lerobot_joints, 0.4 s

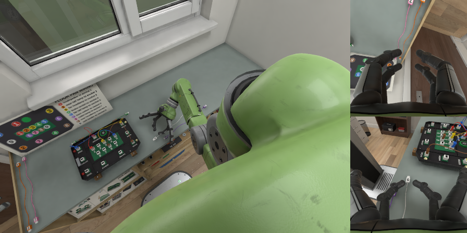R joints 22 -28 85 25 115 -156 37, 375 -136 67, -23 81 -54, 96 28 1, 126, tips 18 -99 131, 18 103 128, -18 17 146, -18 -16 146. L joints 50 -24 65 81 57 -118 -78, 426 495 147, 48 13 -87, -27 96 0, 30, tips 18 23 147, 18 -23 146, -18 -23 147, -18 23 147. Torso joints 646. Base. Camera 85 -39 735, 39 -29 -87, -60 -80 0
{"right_j1.pos": 22.0, "right_j2.pos": -27.8, "right_j3.pos": 84.5, "right_j4.pos": 25.1, "right_j5.pos": 114.5, "right_j6.pos": -155.8, "right_j7.pos": 36.6, "right_grip.pos": 100, "right_thumb_x.pos": 18.3, "right_thumb_y.pos": -98.9, "right_thumb_z.pos": 130.9, "right_index_x.pos": 18.4, "right_index_y.pos": 103.5, "right_index_z.pos": 128.0, "right_middle_x.pos": -18.4, "right_middle_y.pos": 16.6, "right_middle_z.pos": 146.2, "right_ring_x.pos": -18.4, "right_ring_y.pos": -16.1, "right_ring_z.pos": 146.5, "left_j1.pos": 49.7, "left_j2.pos": -24.3, "left_j3.pos": 65.2, "left_j4.pos": 80.9, "left_j5.pos": 56.5, "left_j6.pos": -118.4, "left_j7.pos": -78.5, "left_grip.pos": 24, "left_thumb_x.pos": 18.4, "left_thumb_y.pos": 22.8, "left_thumb_z.pos": 146.8, "left_index_x.pos": 18.4, "left_index_y.pos": -22.8, "left_index_z.pos": 146.5, "left_middle_x.pos": -18.4, "left_middle_y.pos": -23.0, "left_middle_z.pos": 146.8, "left_ring_x.pos": -18.4, "left_ring_y.pos": 22.9, "left_ring_z.pos": 146.6, "t1.pos": 646.2, "forward.pos": 0.0, "left.pos": 0.0, "turn_left.pos": 0.0}

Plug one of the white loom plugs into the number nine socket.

{"right_j1.pos": 22.5, "right_j2.pos": -26.4, "right_j3.pos": 81.0, "right_j4.pos": 25.7, "right_j5.pos": 112.7, "right_j6.pos": -154.3, "right_j7.pos": 34.7, "right_grip.pos": 100, "right_thumb_x.pos": 18.3, "right_thumb_y.pos": -99.8, "right_thumb_z.pos": 130.2, "right_index_x.pos": 18.4, "right_index_y.pos": 103.5, "right_index_z.pos": 128.0, "right_middle_x.pos": -18.4, "right_middle_y.pos": 16.5, "right_middle_z.pos": 146.2, "right_ring_x.pos": -18.4, "right_ring_y.pos": -16.0, "right_ring_z.pos": 146.5, "left_j1.pos": 49.7, "left_j2.pos": -24.3, "left_j3.pos": 65.2, "left_j4.pos": 80.9, "left_j5.pos": 56.5, "left_j6.pos": -118.3, "left_j7.pos": -78.5, "left_grip.pos": 24, "left_thumb_x.pos": 18.4, "left_thumb_y.pos": 22.9, "left_thumb_z.pos": 146.8, "left_index_x.pos": 18.4, "left_index_y.pos": -22.6, "left_index_z.pos": 146.5, "left_middle_x.pos": -18.4, "left_middle_y.pos": -23.1, "left_middle_z.pos": 146.8, "left_ring_x.pos": -18.4, "left_ring_y.pos": 23.0, "left_ring_z.pos": 146.5, "t1.pos": 646.3, "forward.pos": 0.0, "left.pos": -0.1, "turn_left.pos": 0.0}
